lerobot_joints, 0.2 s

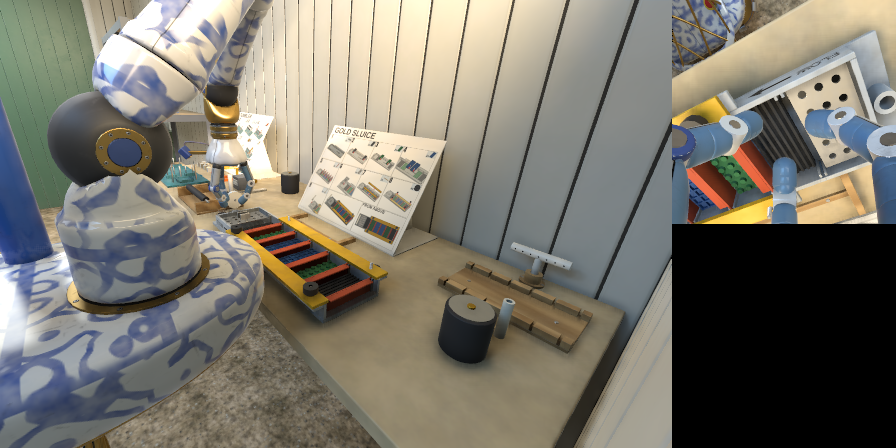R joints -3 36 61 121 -44 48 58, 294 304 105, 0 1 -100, 84 55 1, 35, tips 0 -25 146, 22 12 147, -22 13 147. Torso joints 579. Base. Camera 28 -425 348, 60 71 -38, 77 -63 4
{"j1.pos": -2.6, "j2.pos": 36.0, "j3.pos": 61.1, "j4.pos": 121.5, "j5.pos": -43.9, "j6.pos": 47.8, "j7.pos": 57.7, "grip.pos": 24, "thumb_x.pos": 0.0, "thumb_y.pos": -25.2, "thumb_z.pos": 146.3, "index_x.pos": 22.2, "index_y.pos": 12.3, "index_z.pos": 146.6, "middle_x.pos": -21.7, "middle_y.pos": 13.1, "middle_z.pos": 146.7, "t1.pos": 579.0, "forward.pos": 0.0, "left.pos": 0.0, "turn_left.pos": 0.0}

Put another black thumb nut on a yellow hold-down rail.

{"j1.pos": -9.5, "j2.pos": 39.6, "j3.pos": 58.3, "j4.pos": 114.5, "j5.pos": -44.3, "j6.pos": 50.8, "j7.pos": 58.9, "grip.pos": 24, "thumb_x.pos": 0.0, "thumb_y.pos": -24.9, "thumb_z.pos": 146.4, "index_x.pos": 21.6, "index_y.pos": 11.8, "index_z.pos": 146.8, "middle_x.pos": -21.0, "middle_y.pos": 13.0, "middle_z.pos": 146.9, "t1.pos": 579.0, "forward.pos": 0.0, "left.pos": 0.0, "turn_left.pos": 0.0}
